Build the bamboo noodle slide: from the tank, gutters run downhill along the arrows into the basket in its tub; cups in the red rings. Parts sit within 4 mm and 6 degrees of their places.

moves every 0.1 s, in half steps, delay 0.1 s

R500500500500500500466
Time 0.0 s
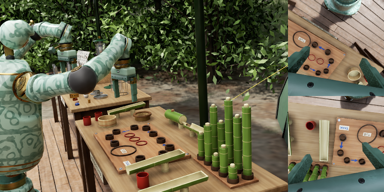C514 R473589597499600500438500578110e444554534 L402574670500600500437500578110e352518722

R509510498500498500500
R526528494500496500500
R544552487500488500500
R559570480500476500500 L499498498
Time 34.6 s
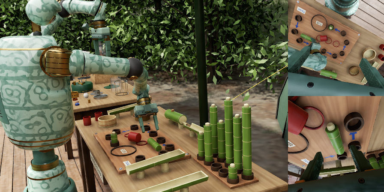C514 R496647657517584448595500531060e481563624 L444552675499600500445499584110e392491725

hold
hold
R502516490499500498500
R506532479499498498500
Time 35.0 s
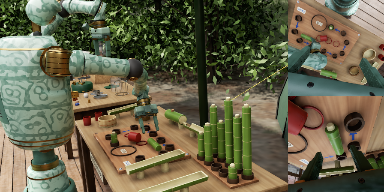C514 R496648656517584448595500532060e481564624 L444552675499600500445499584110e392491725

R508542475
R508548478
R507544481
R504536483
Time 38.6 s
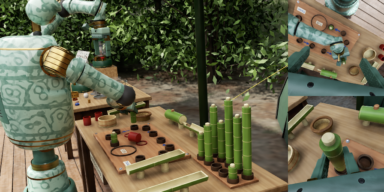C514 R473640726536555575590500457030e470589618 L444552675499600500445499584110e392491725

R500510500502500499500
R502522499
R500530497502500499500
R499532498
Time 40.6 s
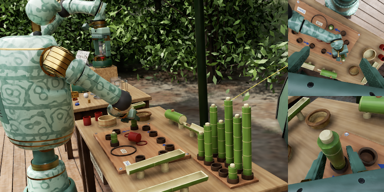C514 R472650724537554576590499457045e466594617 L444552676499600500445500584110e392491726

R475462432500502500500
R478452411497508500500
R498450398494522502500
R520450387489536506500
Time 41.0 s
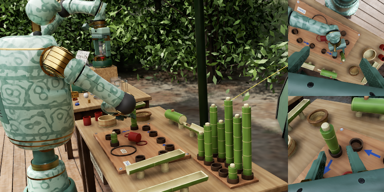C514 R468640706542556571586499450045e471596601 L444552675499600500445500584110e392491726

R542450385488544510500
R554454387486548512500
R559454386487550513500e503500448
R558454385489550512500e502498449
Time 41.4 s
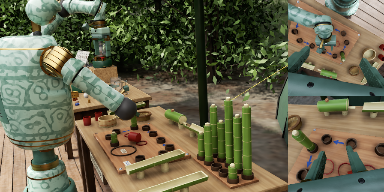C514 R479630681557566549565500424045e472596587 L444552675499600500445500584110e392491726

R557454387490550513500
R558454385492552515500 L500504500500500500466
R556454383492552515500 L504526502502504499500
R555454384493550516500 L511554504503510497500
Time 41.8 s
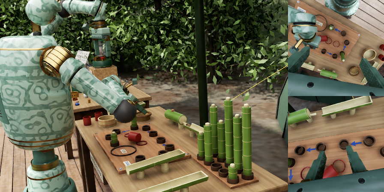C514 R491620656563575522533500406045e472595576 L444554676500600500446499584080e393493726

R553454386494550518500 L519582505504524492500
R552454387496550517500e520456452 L525604508505540488500
R553452388497550515500e541410437 L528618508507550484500
R551452390500550516500e541386427 L529626507505554481500
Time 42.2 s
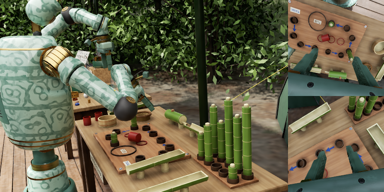C514 R502610632557582499497500400045e476584564 L449576677508600503470499595076e401506731

R548454392501546517500e518404428 L531626506503556479500
R543456402502538514500 L531626506501556479500
R536462421502526509500 L531628506499558480500
R526474444 L529626504498556478500
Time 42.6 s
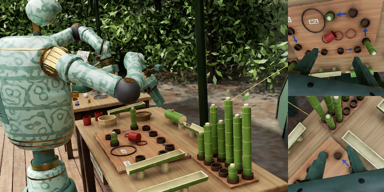C514 R511601612546587486470500405045e478568550 L456603678522597497512500599076e406530739

R514486470498504501500 L528626503495556478500
L527626504493556480500
L527624504493552482500
R500500500 L526614500493544485500
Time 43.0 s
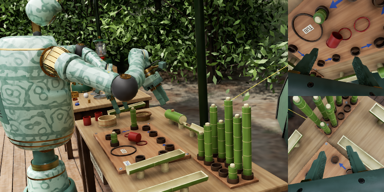C514 R513599608545588484468499405045e477566547 L463630678531593481551501586076e403557743

L522588495495526491500
L518566493499510496500
L512534495500502497500
L504510499
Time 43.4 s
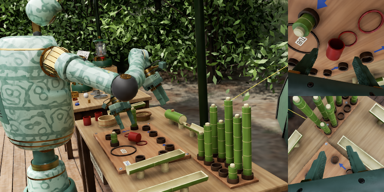C514 R513599608545588484468499405045e477566547 L466645676532591475561500579076e402568740

hold
hold
hold
hold
L506516492
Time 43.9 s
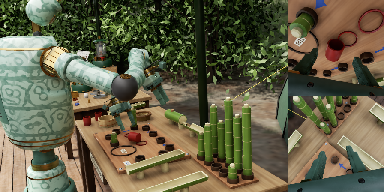C514 R513599608545588484468499405045e477566547 L467645677533591475561500579076e402569740

L514534486
L520546483
L518548485
L514546486
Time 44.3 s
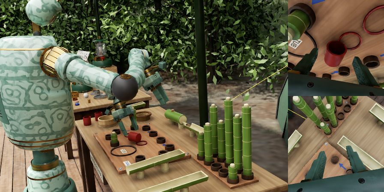C514 R513599608545588484468499405045e477566547 L470654673532591475561500579076e405575733

L514540488
L512532493
L508522494500500500460
L502510496500500500460
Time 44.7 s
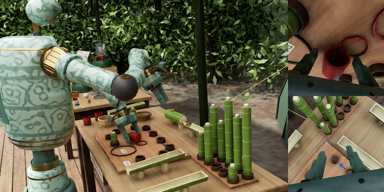C514 R513599608546588484468499405045e477566547 L473662671532591475561500579071e406580728

L499502498500500500460
L498498501500500500460
L498496501500500500490
L500482500500500500490
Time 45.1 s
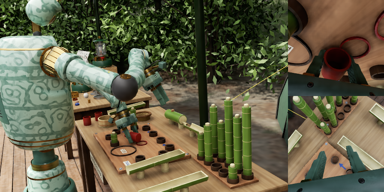C514 R513599608545588484468499405045e477566547 L473662671532591475561500579046e406580728

L500468500501504502490
L496462501506514508500
L494462502512526514500
L493466504518536519500
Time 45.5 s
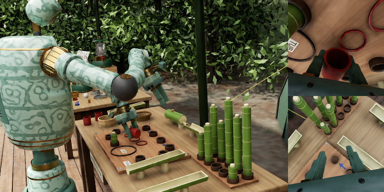C514 R513599608546588484468499405045e477566547 L472654672525594476569500572046e408574729

L491470508525542521500
L492470512529546520500
L491468518531548518500
L491470523532548517500e529462460
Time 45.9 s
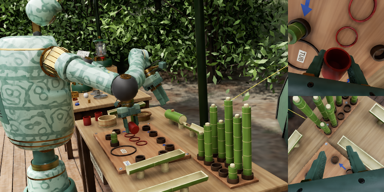C514 R513599608546588484468499405045e477566547 L471648674505599491590499545046e415566722

L493474529534548513500
L494476534537550511500
L494480536538548508500
L495484541537548503500
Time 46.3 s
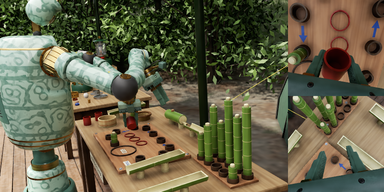C514 R513599608545588484468499405045e476566547 L469643681498598518600500509046e419560715

L496488542536550499500
L496490539536548496500
L498492538538548492500
L498494538537550488500
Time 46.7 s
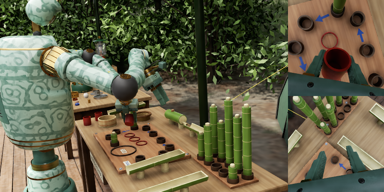C514 R513599608545588484468499405045e476566547 L469641691515588544595500467046e420556715

L498498538534550487500e491504523
L495502535531548484500e487512529
L494508531530548480500e488514526
L496510524529550476500e477534535
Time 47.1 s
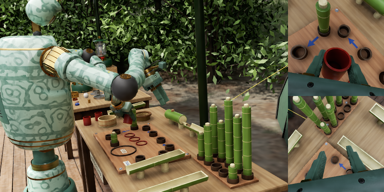C514 R513599608545588484468499405045e477566547 L468642699545572552576500435046e418558721

L496514517526548475500e463558546
L496520511522548474500e453570550
L499522506520546471500e449568545
L501520502515542472500e451558535
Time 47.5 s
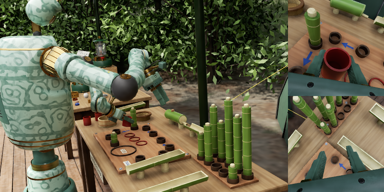C514 R513599608546588484468499405045e477566547 L468646701574552542549500413046e409571730

L502522499512536477500e458548527
L502524499509526482500e466540515
L501526502505516488500e474534506
L500518500502508493500e484520503
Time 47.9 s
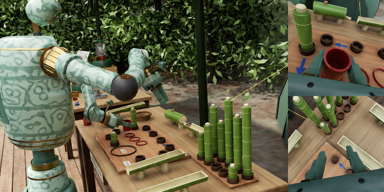C514 R513599608546588484468499405045e476566547 L468652700586541531534500406046e401580734

hold
hold
hold
L508504501498500501500
L514512501497500500500e498508494
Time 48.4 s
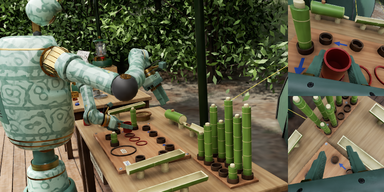C514 R513599608546588484468499405045e477566547 L468652700586541530533500406046e401581734

L511518501e491518495
L503520500e488522495
L499518498e489520496
L497514500e490516498
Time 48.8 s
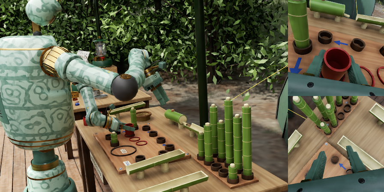C514 R513599608545588484468499405045e477566547 L470656700586541530533499406046e399585732

L498508501e493508501
hold
hold
L500500503500500500516
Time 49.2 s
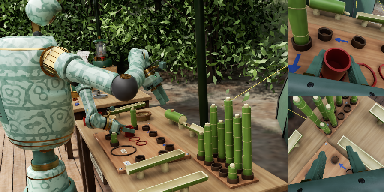C514 R513599608546588484468499405045e476566547 L470657700586541529533498406046e398586732

hold
hold
hold
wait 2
L496496498
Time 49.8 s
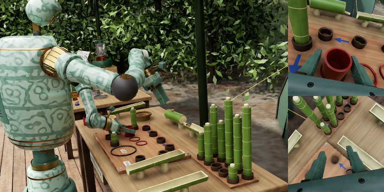C514 R513599608545588484468499405045e477566547 L470658701586541529533498406062e398586732

L478486489e477512514
L454476486e461518525
R497498500 L430462488500498503500
L418448498498496504514
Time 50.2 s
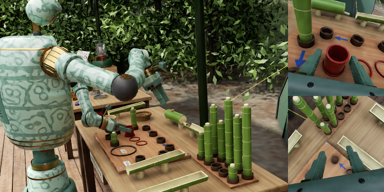C514 R513599608545588484468499405045e476566547 L461652698586542530534499406062e391588737

L416438528496490511500
L423432561494486518500e441456573
L433436585491484520500e439436577
L440444597489482522500e434426573
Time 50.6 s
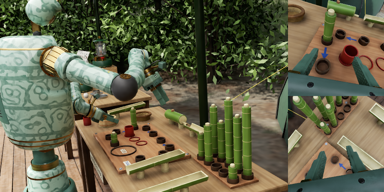C514 R513599608545588484468499405045e476566547 L443638712575555535543499410076e378580752

L441454604488480523500e424420565
L439462608488480523500e412416557
L437474609488482523500e405420545
L436482613487482521500e396424534
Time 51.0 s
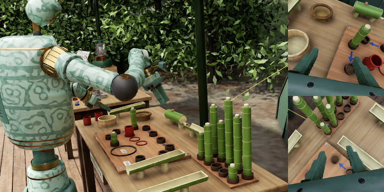C514 R513599608545588484468499405045e476566547 L431631732562569539554499416076e359562765

L437488615487480521500
L438492614485480520500
L440500615484480521500
L444510614484482521500
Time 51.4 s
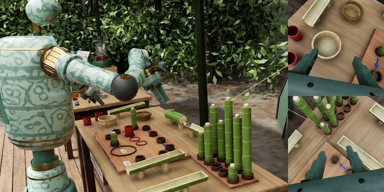C514 R513599608546588484468500405045e477566547 L418630757545581538565499424076e337551767

L451522613483482520500
L457534608483482517500
L466544603487486513500
L477554592492490509500
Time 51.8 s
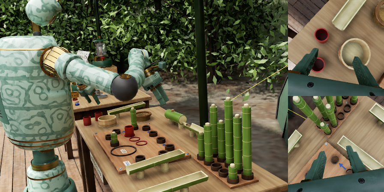C514 R513599608546588484468499405045e476566547 L409637781530590532574499433076e331549766

L491554565497496505500
L502544540500500503500
L503526519
hold
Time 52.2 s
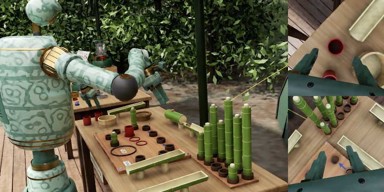C514 R513599608546588484468499405045e477566547 L408647792527592530576500435076e337551767

hold
hold
hold
hold
L504518505
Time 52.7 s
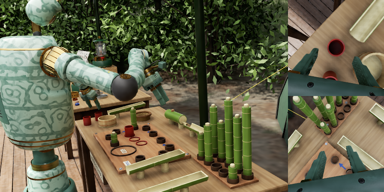C514 R513599608546588484468499405045e477566547 L408647792527591531576500435076e337552767

L507538512
L513550518
L515552518
L514548517
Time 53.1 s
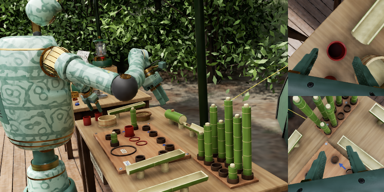C514 R513599608545588484468499405045e477566547 L410655794526592530576500434076e344556767

L512540514
L508530509
L505520506500500500460
L503510503500500500460
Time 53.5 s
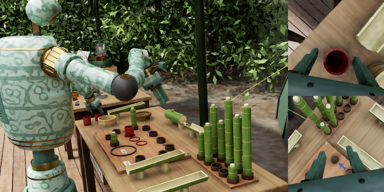C514 R513599608546588484468499405045e477566547 L413664797526592530576500435070e350561766

L501502502500500500460
L500500500502500499460
L500496500502500499490
L500484500500500500490
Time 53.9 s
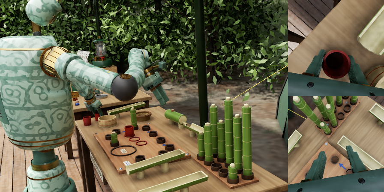C514 R513599608546588484468499405045e477566547 L413664797527591531576500434047e350561766

L500464500500500500490
L504446489
L511432478
L521428456
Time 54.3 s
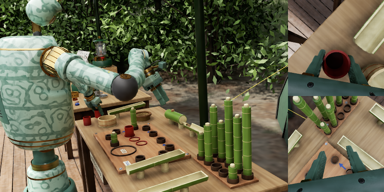C514 R513599608546588484468499405045e477566547 L414656796527591531575500434047e346556767

L533426433
L543438415
L553450401
L555460394e557484500
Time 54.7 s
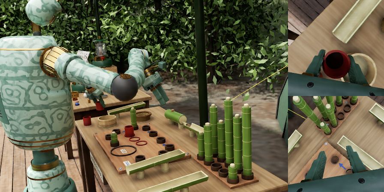C514 R513599608546588484468499405045e477566547 L421641781527591531576500434047e347551768

L556464396
L558468395
L558474395
L560476393
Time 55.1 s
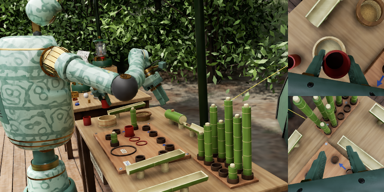C514 R513599608546588484468499405045e477566547 L434634758527591531576500435047e363548766

L560478393
L560482393
L560484393e601490453
L560488390
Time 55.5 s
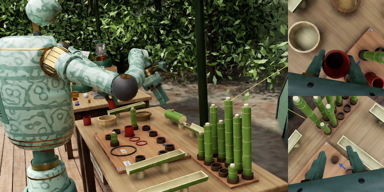C514 R513599608546588484468499405045e476566547 L447629735527591531576500435047e385547758

L560492393
L557498390
L555502391
L554512393
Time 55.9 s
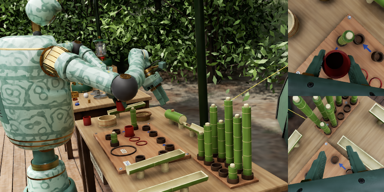C514 R513599608545588484468499405045e476566547 L460628711526591531576500435047e405548742

L551524395499500498500
L546546405
L539566421
L525576448
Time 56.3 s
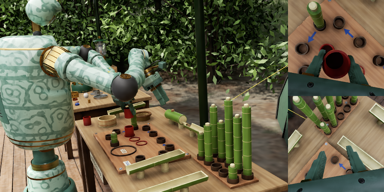C514 R513599608545588484468499405045e476566547 L472638687526592531576500435047e417558723

L513576471
L505566488
L502548499
L500524503
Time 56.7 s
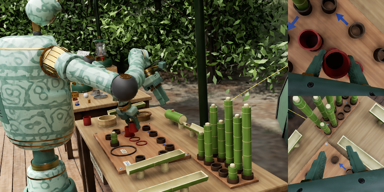C514 R513599608546588484468499405045e476566547 L474651683526592530576500435047e417568715

L497508503
hold
hold
L500510503
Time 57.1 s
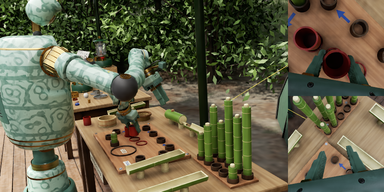C514 R513599608546588484468499405045e476566547 L474653683527591530576500435047e417569715

L501520504
L500524503
L498522501
L498518501
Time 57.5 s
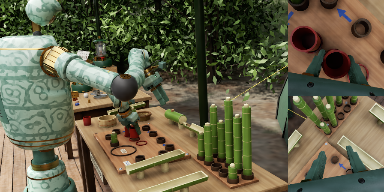C514 R513599608545588484468499405045e476566547 L474658684527592530576500435047e416572714

L500514500
hold
hold
L498502501500500500515
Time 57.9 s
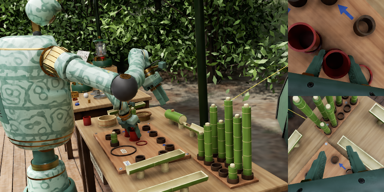C514 R513599608546588484468499405045e476566547 L474660684527592530576500435047e416573713

hold
hold
hold
L499494498
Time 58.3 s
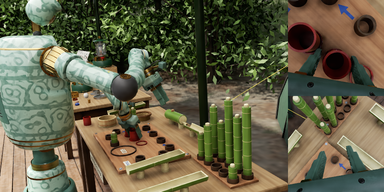C514 R513599608545588484468499405045e476566547 L474660684526592530576500435062e416573713

L492474491
L486450486e512460514
L473424486
L460408492500500500514
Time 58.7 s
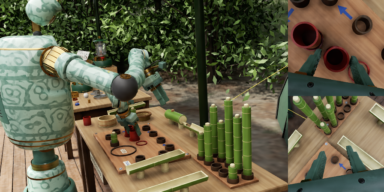C514 R513599608545588484468499405045e476566547 L470650681527591530576499435062e418566717

L443410519
L428422552
L422440575
L418456589
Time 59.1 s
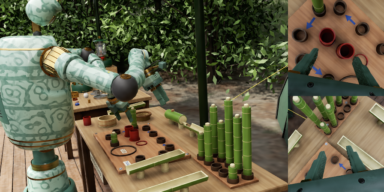C514 R513599608545588484468499405045e476566547 L459634688528591530575499434076e412551733

L417470597
L417480597
L417486600
L417490603
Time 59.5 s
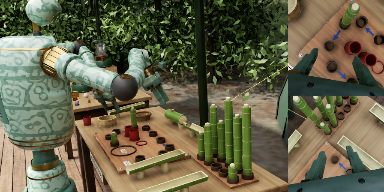C514 R513599608545588484468500405045e476566547 L441628709528591530575499434076e393545753

L418494602
L417496603
L417500600
L418504599501498502500e339520532
